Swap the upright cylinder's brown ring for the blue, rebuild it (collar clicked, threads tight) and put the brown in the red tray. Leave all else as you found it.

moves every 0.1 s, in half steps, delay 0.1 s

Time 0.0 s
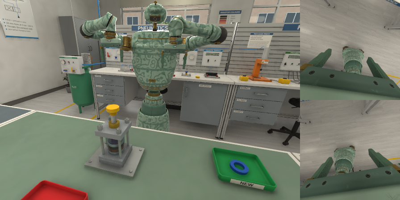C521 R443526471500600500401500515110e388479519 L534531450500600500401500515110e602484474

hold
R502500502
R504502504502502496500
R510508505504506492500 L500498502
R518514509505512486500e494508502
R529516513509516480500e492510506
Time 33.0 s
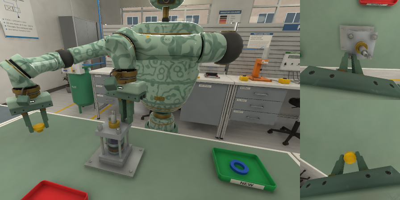C521 R400576358500600500431500428034e391519430 L484558343500600500403500523012e554499357

L502500502500396500500e500478500
L502500502500436500500
L502500502500478500500
hold
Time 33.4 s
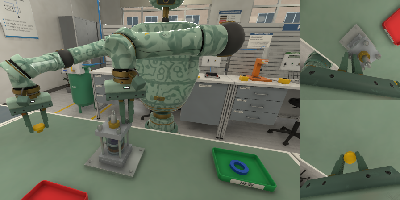C521 R400576358500600500431500428034e391519430 L484558343500600500407500464012e554496357

hold
R500514500 L502500502500500500510
R500532500 L502500502500500500503
R502544502
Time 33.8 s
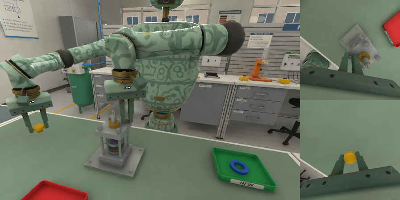C521 R400579358500600500431500428034e392521430 L484558343500600500407500463020e554496357

R502546502 L500498502
R500536502 L491498512
R500520500498502500516 L485500523
R500508500 L497500520
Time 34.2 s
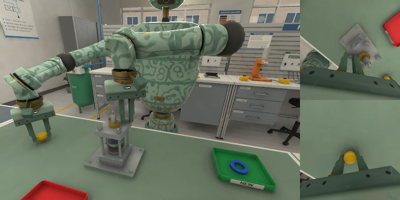C521 R400587358500600500431500428035e393524430 L483558345500600500407500464016e553496357

R500502502500500500500 L511498511
L521498479
R502496500 L522500453
R502484500 L514500449
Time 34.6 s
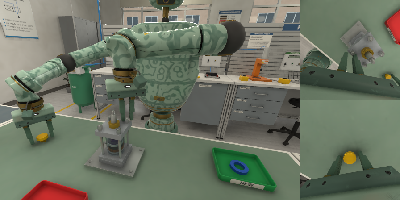C521 R399588359500600500430500428050e393524430 L483558345499600500407499464017e555496356

R506466500 L499500480
R512442505500496502500 L483498521
R523426513500492500500 L478498549
R535416516500488500500 L490498545
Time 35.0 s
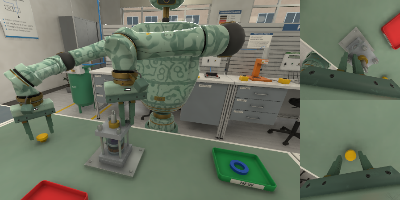C521 R402579358499600500432500427050e391520431 L484558342500600500407500464016e553496357

R541416520500486500471 L507498518
R547416520502484498500 L521498479
R549416520502484498500 L524500453
R543424518502486500500 L514500451
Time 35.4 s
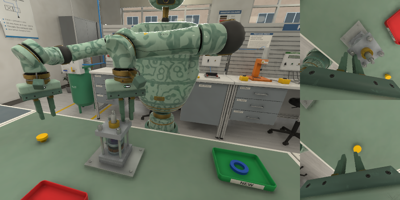C521 R410561363500600499440500420021e388512432 L483558344499600500407499464017e555496356

R541434516502488500500 L497500482
R531452513500490500500 L483498521
R514470509500486498500 L478498549
R506486506502452498500 L490498545
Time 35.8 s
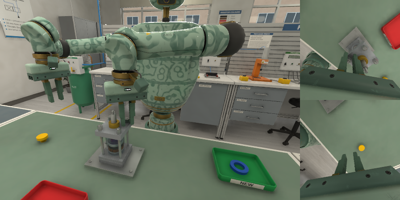C521 R418549366499600499448499415021e388507431 L484558342500600500407500464016e553496357

R502496502502412500500 L505498520
R502500500502392500500e508528494 L521498479
R502498500500398500500 L524498453
R502500500500436500500 L516498451
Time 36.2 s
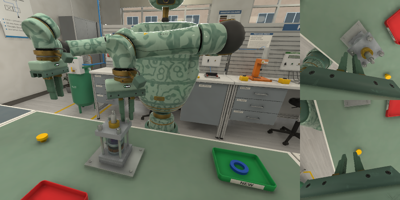C521 R417548367500600500509500400021e389511431 L483558344499600500407499464016e555496356

R506498500500476500500 L497500482
R502498502 L483500521
L476498549
L490498545
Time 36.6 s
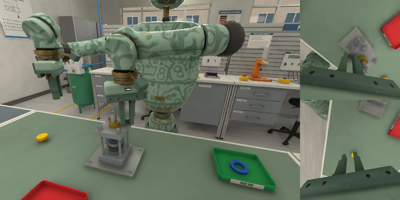C521 R418547366500600500528500404021e389512430 L483558342500600500407500464016e553496357

L507498520
L519498481
L522498455
L516500453
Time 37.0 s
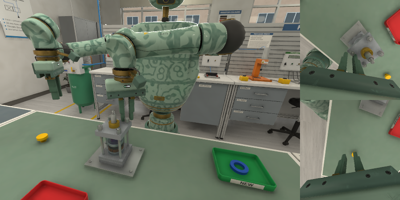C521 R417548367500600500528500404021e389512431 L483558344499600500407499464016e555496356

L497500482
L483498521
L478498547
L490498543
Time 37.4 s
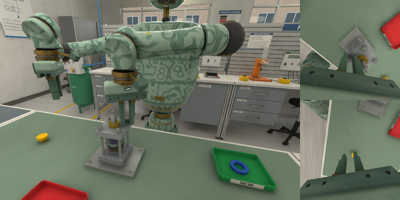C521 R418547366500600500528500404021e389512430 L484558342500600500407500464016e553495357

L505498520
L519498481
L524498455
L516498453
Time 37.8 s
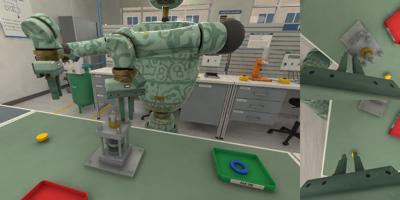C521 R417548367500600500528500404021e389512431 L483557344499600500407499464016e555495356

L497498482
L483498521
L478498547
L488498547
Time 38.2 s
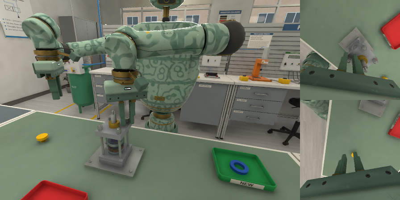C521 R418547366500600500528500404021e389512430 L484557342500600500407500464016e553495357

L507498520e512504495
L521500481
L522500453
L516500451
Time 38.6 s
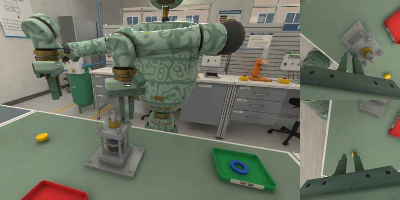C521 R417548367500600500528500404021e389512431 L483557344499600500407499464016e555496356

L497500482
L481498521
L476496549
L492496540
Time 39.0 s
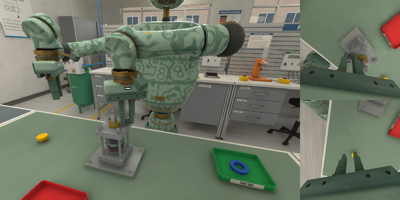C521 R418548366500600500528500404021e389512430 L483557343500600500407500464016e553496357

L509498518
L521500479
L522498453
L514498457
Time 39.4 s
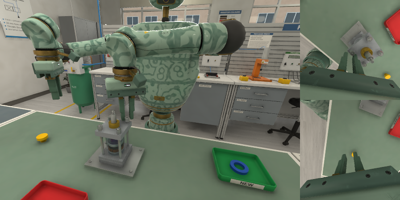C521 R418548367500600500528500404021e389512430 L484557343499600500407499464016e555496356

L497498482
L491498510
L493498526
L499498522
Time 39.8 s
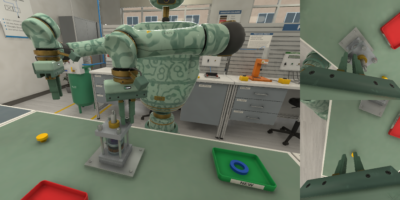C521 R418548366500600500528500404021e389512430 L484557341500600500407500464015e554496357

hold
hold
L500500500500500500485
hold
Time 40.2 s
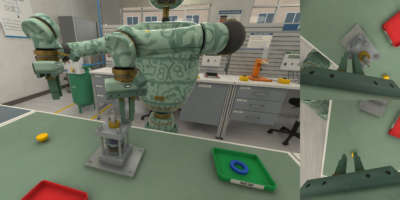C521 R418548366500600500528500404021e389512430 L484557343500600500407500464014e554495357

hold
hold
L500498502
L500494502
L502490502
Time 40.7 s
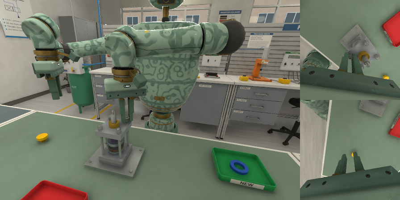C521 R418548366500600500528500404021e389512430 L484556343500600500407500464012e554495357

L502490502
hold
hold
hold
R514500491 L502482500
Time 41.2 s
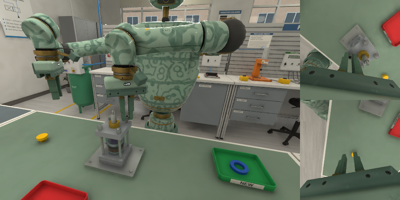C521 R418548366500600500528500404021e389512430 L484555343500600500407500464012e554494357

R531500480 L504466500500502500500
R554500465 L518458497500510500500
R570502452 L534464492500518500500
R579504444 L549490486500526500500
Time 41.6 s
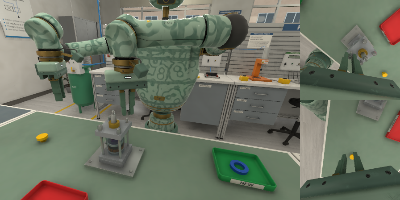C521 R426548361500600500528500404021e394512420 L486548343500600500405500469012e558490356

R583504444 L561520483502532500500
R583502444 L567538481502536500500
R583502444e563506429 L569540481500536500500
R583502444e569508433 L569540481500536498500
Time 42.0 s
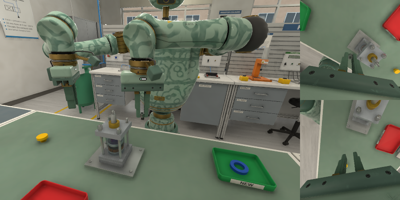C521 R444549349500600500528500404021e407512405 L499553339499600500400499493012e572497353

R581504446498500502500e573504438 L569540481500536498500
R574502450 L569540483500536500500
R566502457 L569540483500536500500
R548502468 L567540481500536500500
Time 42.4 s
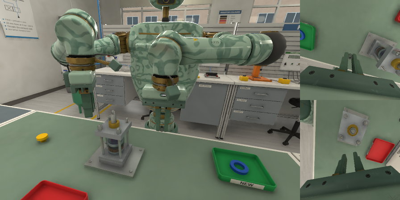C521 R461550338499600501528501404021e422512393 L515562335500600500402500520012e586505354

R529500481 L565542481500536500500
R512500491 L565540483500536500500
L567540483500536500500
L563536483498532500500
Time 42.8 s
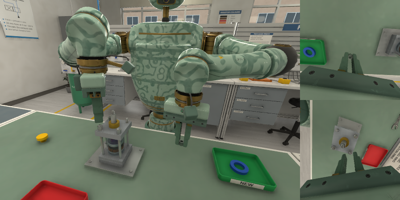C521 R467550334499600500528500404021e426512391 L529571331500600500411499546012e598512357

L553532485498528498500
L538522490500520498500
L524514493500512500500
L512504497500506500500
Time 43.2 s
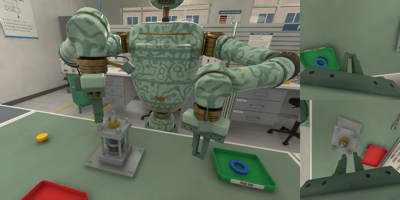C521 R467550334500600500528500404021e426512391 L540577328500600500421500561012e604516360

R500498502
hold
hold
R500516502 L500500500
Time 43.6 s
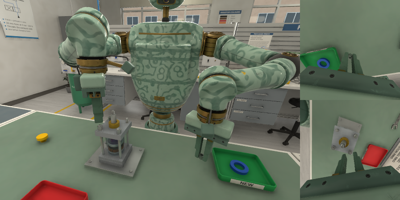C521 R467550334500600500528500404021e426512391 L541578328500600500422500563012e604516360

R502532502
R500536500
R500532500
R500518502
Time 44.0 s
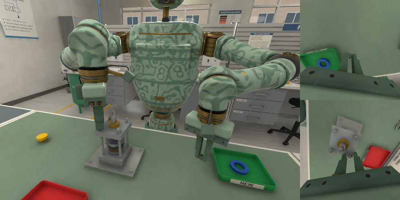C521 R467557334500600500528500404021e426517392 L541578328500600500422500563012e604516360

hold
hold
R500498500500500500479
hold
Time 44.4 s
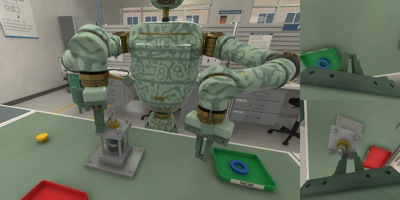C521 R467558334500600500528500404012e426518392 L541578328500600500422500563012e604516360

hold
hold
R500498502500494500500
R500498502500460500500
R502498502502422500500e512522501
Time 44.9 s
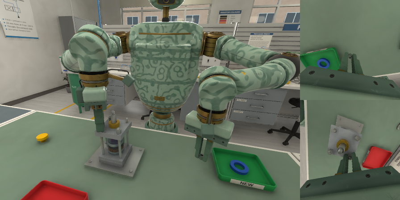C521 R467558334500600500532500405012e427518392 L541578328500600500422500563012e604516360

R502498500502404500500
R502498500502402500500
R502498500502402500500
R502498500502402500500e506508500
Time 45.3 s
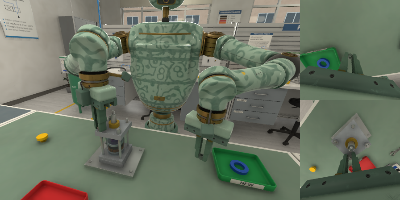C521 R467558334500600500586500449012e429523392 L541578328500600500422500563012e604516360

R502498500502402498500e500500500
R502500500502402498500
R504500500500402500500e500498500
R504500500500410500500
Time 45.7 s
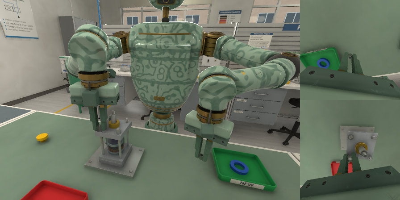C521 R466558334500600500598500519012e429523393 L541578328500600500422500563012e604516360

R504500500500444500500
R504500500500478500500
hold
hold
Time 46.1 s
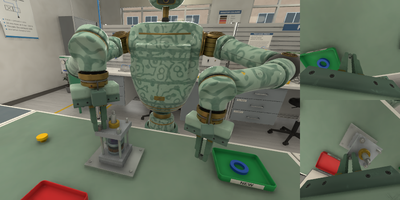C521 R466558334500600500585500552012e430524393 L541578328500600500422500563012e604516360

R506500500500502500510 L500516500
R506500500500502500503 L500534500
L500544500
R504498500 L498544502e496534508
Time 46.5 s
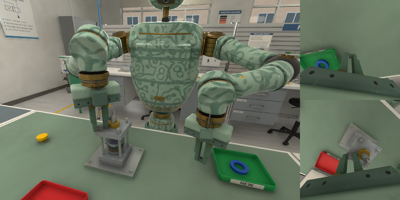C521 R467558334500600500586500552015e430524392 L541583328500600500422500563012e603519360

R512498491 L498534502e496528508
R519498481 L500522502500500502510
R509498482 L502510500500500502509
R496498492
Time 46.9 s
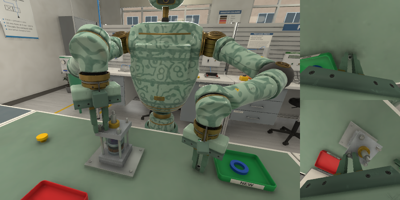C521 R469558331500600500586500552015e434523391 L540590328500600500422500563022e603523362

R475498519
R470500542 L500496502
R480500539 L500480502
R501500518 L498456502498504500500
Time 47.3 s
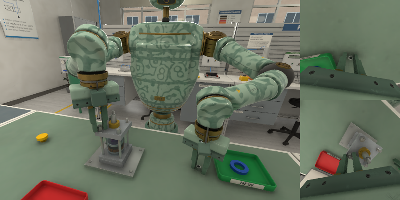C521 R465558336501600499586500552016e427524394 L541589328500600500422499563021e603522361

R523500485 L500428506498514500500
R532498460 L501406514500522500500
R520498463 L497394520502530500500
R499498484 L497392522502536498500
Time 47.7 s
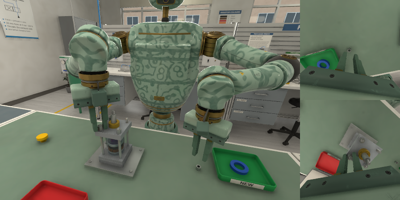C521 R468558331500600500586500551015e433523391 L540572330499600499430500571021e606513360

R475498519 L495394522500536498500
R468500544 L495404522500532498500
R480500539e455496520 L497428518502524500500
R501500518e482486503 L496456510502522500500
